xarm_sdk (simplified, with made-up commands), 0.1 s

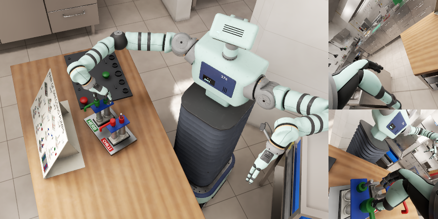R 461 -374 204, 2 0 -100, -42 91 -1, 43, tips 12 10 104, 18 65 106, 3 66 106. L 414 378 366, 1 0 -100, -100 0 -1, 81, tips 13 10 103, 18 -89 104, 3 -90 105. Base. Camera 1137 425 1544, -49 -33 -81, -62 78 6
right.set_servo_cartesian([461.5, -373.5, 204.0, -179.4, 1.1, -155.0])
right.set_gripper_position(452)
right.move_thumb(11.9, 10.3, 104.2)
right.move_index(17.6, 65.5, 105.6)
right.move_middle(3.1, 66.0, 105.7)
left.set_servo_cartesian([414.3, 377.6, 365.8, -179.7, 0.0, -90.0])
left.set_gripper_position(850)
left.move_thumb(12.7, 10.3, 103.3)
left.move_index(17.8, -89.0, 104.3)
left.move_middle(3.5, -89.5, 105.3)
base.move(0.0, 0.0, 0.0)

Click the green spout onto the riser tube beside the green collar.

right.set_servo_cartesian([462.2, -374.5, 188.8, -180.5, 0.7, -155.0])
right.set_gripper_position(417)
right.move_thumb(12.9, 14.3, 105.1)
right.move_index(17.4, 65.5, 105.5)
right.move_middle(3.1, 66.1, 105.7)
left.set_servo_cartesian([415.7, 376.7, 365.8, -179.8, 0.1, -90.0])
